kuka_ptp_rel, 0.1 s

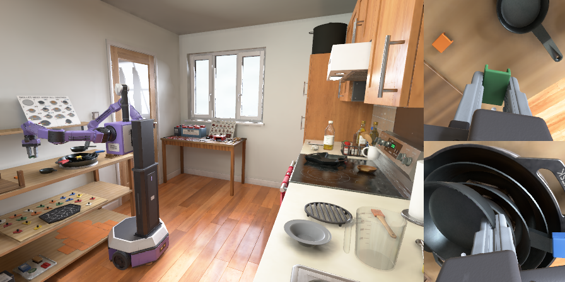R joints 143 0 40 103 -19 -36 93, 475 46 131, 18 29 -94, -49 -80 -34, 5. L joints 114 77 73 90 -45 -118 -4, 492 476 157, 0 0 -100, -83 -55 0, 28. Torso joints 705. Base. Camera -1265 1535 574, 34 -92 -19, -94 -34 0

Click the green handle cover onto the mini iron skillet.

R: PTP_REL {A1 -0.28, A2 -1.23, A3 0.47, A4 0.08, A5 -0.21, A6 1.01, A7 -0.14}
R: GRIP(0.0)
L: PTP_REL {A1 0.86, A2 0.79, A3 -0.55, A4 2.09, A5 0.40, A6 -0.47, A7 5.11}
L: GRIP(0.2)
